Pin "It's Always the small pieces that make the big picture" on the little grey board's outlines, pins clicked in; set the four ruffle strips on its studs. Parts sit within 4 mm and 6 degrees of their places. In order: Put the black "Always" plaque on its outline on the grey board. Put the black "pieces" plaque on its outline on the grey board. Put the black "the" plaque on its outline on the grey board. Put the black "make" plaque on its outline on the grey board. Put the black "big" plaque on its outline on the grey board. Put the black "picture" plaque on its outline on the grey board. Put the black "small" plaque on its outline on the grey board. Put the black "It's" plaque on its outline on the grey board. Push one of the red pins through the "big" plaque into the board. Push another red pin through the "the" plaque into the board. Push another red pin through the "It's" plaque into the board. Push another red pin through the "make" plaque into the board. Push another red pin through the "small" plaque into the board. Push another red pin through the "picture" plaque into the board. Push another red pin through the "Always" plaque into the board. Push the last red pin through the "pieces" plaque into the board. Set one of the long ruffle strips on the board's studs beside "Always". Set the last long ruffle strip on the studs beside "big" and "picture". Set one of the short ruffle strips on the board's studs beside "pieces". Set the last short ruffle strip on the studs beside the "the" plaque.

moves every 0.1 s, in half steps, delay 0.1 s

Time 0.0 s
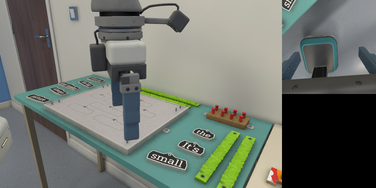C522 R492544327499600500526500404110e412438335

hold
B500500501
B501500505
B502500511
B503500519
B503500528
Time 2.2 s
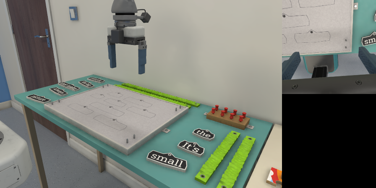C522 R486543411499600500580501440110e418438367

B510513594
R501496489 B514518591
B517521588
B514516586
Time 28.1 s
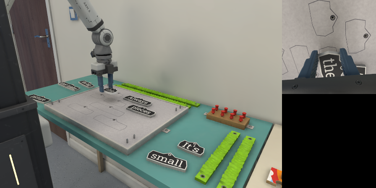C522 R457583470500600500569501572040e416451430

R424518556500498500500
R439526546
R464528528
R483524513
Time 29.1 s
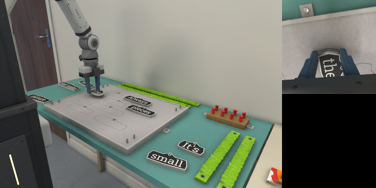C522 R441589482500600499568501573040e410453441

R500512500
R500516500
R500514500
R500508500
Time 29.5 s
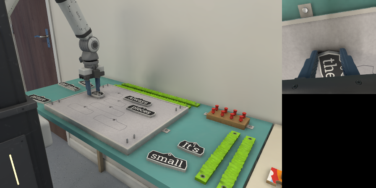C522 R441592482499600499568501573040e411454442

R500504500500500500510
R500502500500500500508
hold
hold
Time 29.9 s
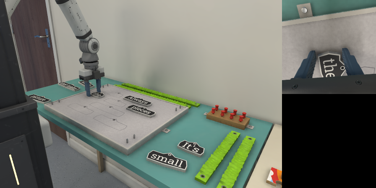C522 R441593482500600499568501573050e412455443

R500496500
R497480501
R491462508
R466456531
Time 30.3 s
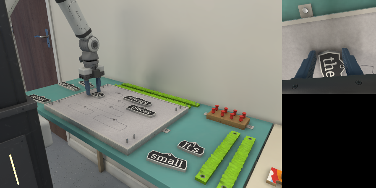C522 R441590482499600499568501573048e411454442

R442462554
R425476570
R419488578502500501509
R416496579
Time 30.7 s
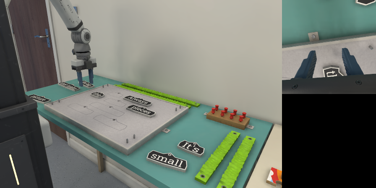C522 R428583494500600499568501573048e402451443

R415498580
R414500578500498500500
R416502579
R416506579
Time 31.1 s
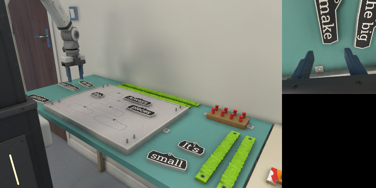C522 R410583511500600499568500574057e394454451

R417510577
R426522569
R441532556
R464534535
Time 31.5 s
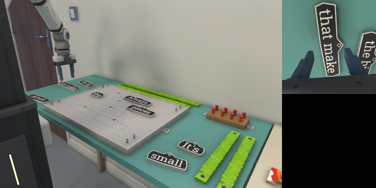C522 R394587526500600499568500574057e385460460

R482530515
R495516504
hold
hold
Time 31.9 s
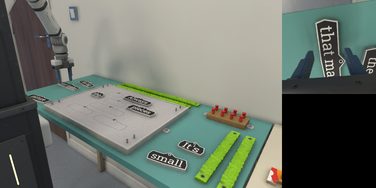C522 R390592529500600499568500574057e383465466

hold
R500500500
R500502500
R501512498
R501522498
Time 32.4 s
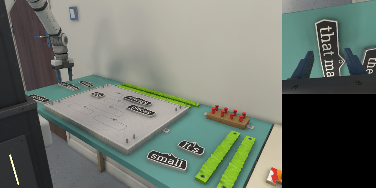C522 R390592529500600500568500574057e383465466

R501524498
R500522500
R500516500
R500510500
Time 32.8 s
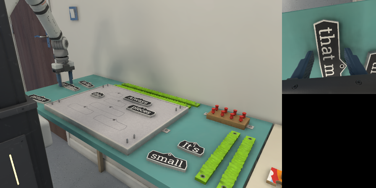C522 R390597529500600500568500574057e383468468

R500504500
hold
R500500500500500500478
hold
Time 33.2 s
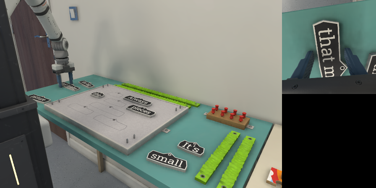C522 R390598529500600500568500574057e384468469

hold
hold
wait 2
R500496500
R501480498
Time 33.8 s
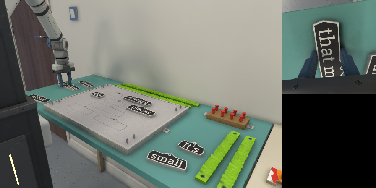C522 R390598529500600500568500574041e384468469

R506462494
R521448475
R537442455
R551450435
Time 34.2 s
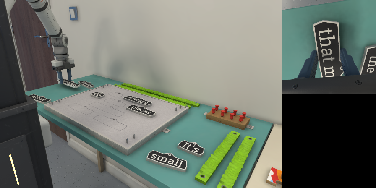C522 R392591527500600500568500574041e384464464

R560466424500498500500
R564482419
R567490419
R568494417
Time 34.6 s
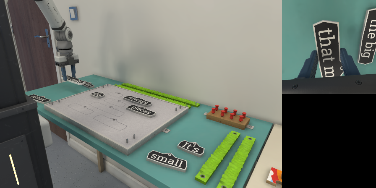C522 R404583512499600500567500574041e390454452

R568498417
R568500417498498499500
R566500416
R565500418
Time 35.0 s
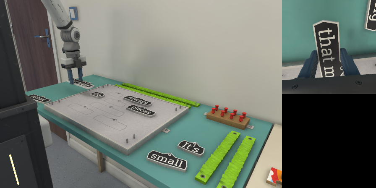C522 R418583494499600500567500575041e396450443

R565500418
R568500417
R568500417
R568500417498498499500
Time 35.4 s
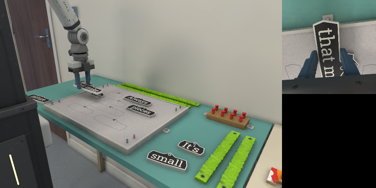C522 R432583477499600500566500575041e403447434

R568500417
R568502417
R564508419
R557518429
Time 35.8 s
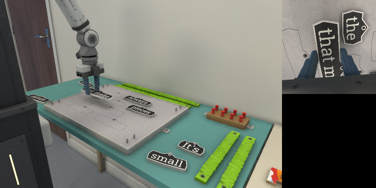C522 R447583459499600500566501575041e410446425

R546526443
R529528466
R514524483
R505514496500498500500
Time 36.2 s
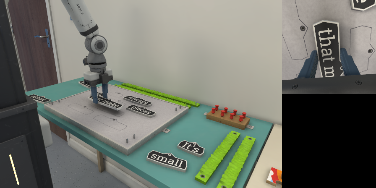C522 R456588447499600500566501575041e418448422

hold
R500500500
hold
R500500500
R500506500
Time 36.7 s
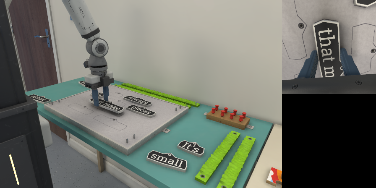C522 R457589447499600500565501576041e419449422

R500512500
R498514499
R498512499
R500510500
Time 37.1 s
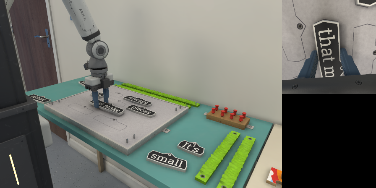C522 R457592446499600500565501576041e421450423

R500506500500500500510
R500502500500500500508
hold
hold
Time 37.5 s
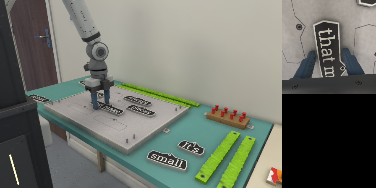C522 R457593446499600500565501576051e422451424

R500498500
R498482503
R496464511
R483456538500502500500
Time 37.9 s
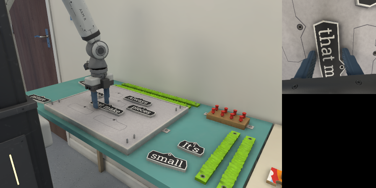C522 R456590447499600500565501576049e421450423

R468460569500504500500
R457474591500506500500
R454488598500506500508
R452498601500506500500
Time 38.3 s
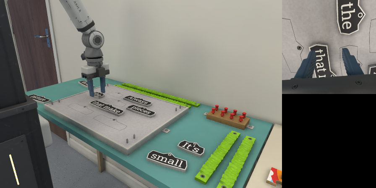C522 R450583462500600500567500574049e412447426

R452500604500506500500
R452498604502506501500
R452500601502506501500
R453500602502506501500
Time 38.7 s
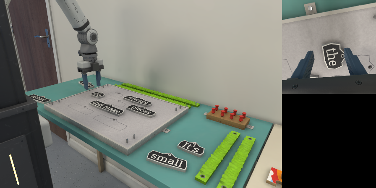C522 R439583483500600499571501571057e407450437

R453500602502506501500
R453500602502506501500
R453500600500506500500
R453500600500506500500
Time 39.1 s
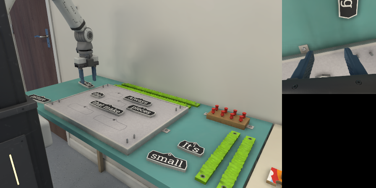C522 R429583505500600499574501568057e403454448

R454500601502506501500
R454506601502506501500
R454512598502506501500
R459524587500506500500
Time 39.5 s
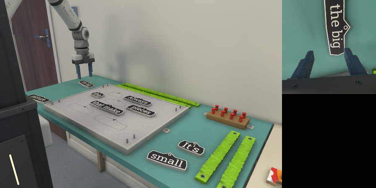C522 R420584526500600499577501564057e398462459

R467530571
R480532544502502501500
R491528520
R500516504
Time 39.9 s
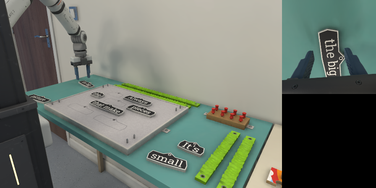C522 R414590539500600499578501562057e395472469

R500506500
hold
hold
R500512500
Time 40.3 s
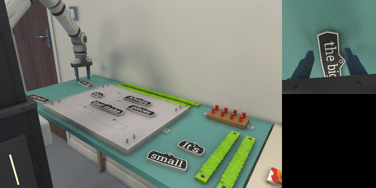C522 R413592539499600500578501562057e395473470

R500522500
R501526498
R501520498
R500514500
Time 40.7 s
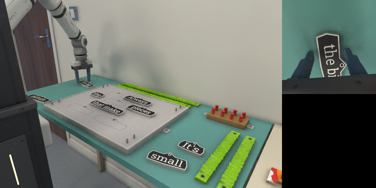C522 R414596539499600500578501562057e396475472

R502510501
hold
hold
R500500500500500500478
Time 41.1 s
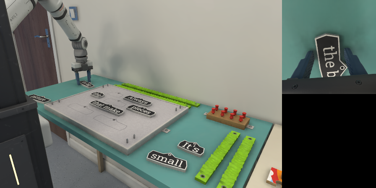C522 R414598539499600500578501562057e396476472

hold
hold
hold
hold
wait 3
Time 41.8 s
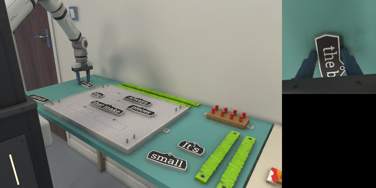C522 R414598539499600500578501562043e396476472

R500496500
R498482499
R499464493
R505446471500498500500
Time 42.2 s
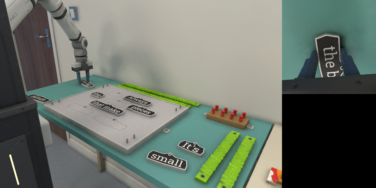C522 R414597539499600500578501562040e396475472

R511440444
R514450418500496500500
R515466405498494499500
R518480400498494499500
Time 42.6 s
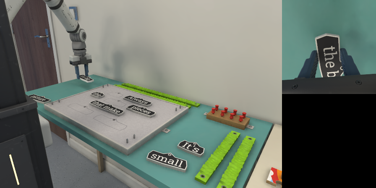C522 R415586528499600500577500564040e396464462

R519488398499494502500
R518494395499494502500
R518496395498494499500
R517498397498494499500
